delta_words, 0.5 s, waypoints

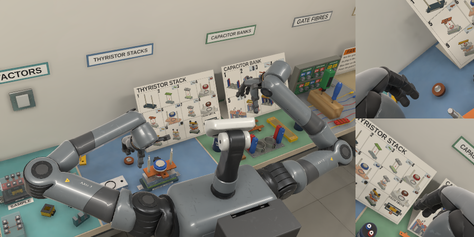R 343 805 1150, 0 100 0, -39 0 92, 96, tips 17 -13 122, 29 106 124, 6 107 125, -18 107 121. L -96 959 958, -2 100 -1, 51 0 -86, 69, tips 16 -4 124, 27 -90 125, 6 -89 125, -13 -40 66. Base. Camera 1126, 4 62 78, 100 -7 0

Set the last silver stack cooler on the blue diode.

R right 1 L left 92 down 116 near 27 tipaway 1 tipright 1 open 1t500500500i500500500m500500500r500500500 B500500500
